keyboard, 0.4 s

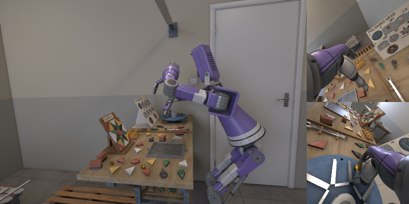R 121 408 1718, 0 100 1, -66 1 -75, 10, tips 17 29 106, 18 63 108, 7 44 68, -10 40 60. L 61 137 1446, 0 100 0, 98 0 -21, 96, tips 15 12 123, 21 -106 124, 4 -106 125, -13 -107 122. Base. Camera 480, -1 15 99, 100 5 0

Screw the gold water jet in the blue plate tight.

R> d1 w1 e39 x10 middle 0 0 -2 ring 0 1 -2
